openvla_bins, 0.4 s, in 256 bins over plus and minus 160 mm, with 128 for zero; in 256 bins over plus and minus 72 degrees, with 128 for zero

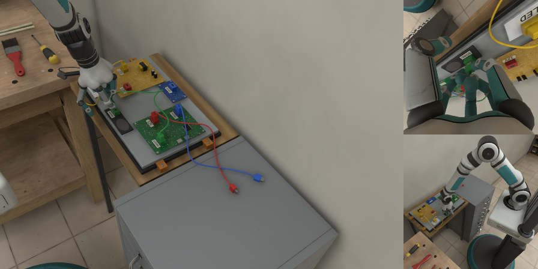R -275 -100 1108, 19 64 74, 82 -52 24, 55, tips 0 -66 147, 11 -1 145, -10 -15 110, 14 -19 86, -20 0 149. Base. Camera 853, 6 -67 -74

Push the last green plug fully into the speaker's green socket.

131 130 132 128 129 128 92 128 128 128 128 128 128 128 128 128 128 128 128 128 128 128 128 128 128
